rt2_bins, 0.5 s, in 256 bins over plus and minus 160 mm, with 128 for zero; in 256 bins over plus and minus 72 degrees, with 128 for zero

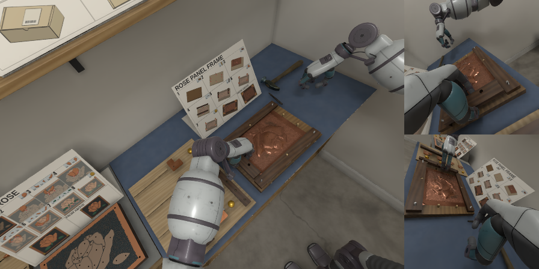R 682 -345 905, 0 0 -100, 53 85 0, 11, tips 24 36 133, 26 81 135, 8 54 93. L 597 121 861, -1 -2 -100, -12 99 -2, 35, tips 22 -30 153, 30 -84 154, 6 -85 154. Base. Camera 341 328 1607, 52 -16 -84, -52 -84 -16

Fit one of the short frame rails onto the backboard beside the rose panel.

0 128 128 128 128 128 128 231 128 128 128 128 128 128 128 128 128 127 128 126 129 128 128 212 128 128 128 128 128 128 128 128 128 128 128 128
